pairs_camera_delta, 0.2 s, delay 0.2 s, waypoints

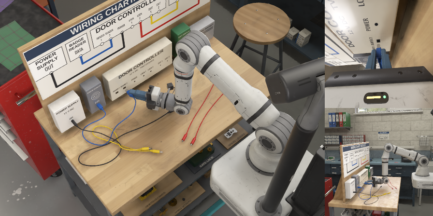R -128 -62 1817, -96 -22 19, 3 58 81, 12. Base. Camera 1517, -3 -58 -81

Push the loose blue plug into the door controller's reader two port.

position x=-6 y=-5 z=+4 rotation rx=-0.1 ry=+0.3 rz=-0.2 grip=-12 | base forward=+0 left=+0 turn_left=+0.0
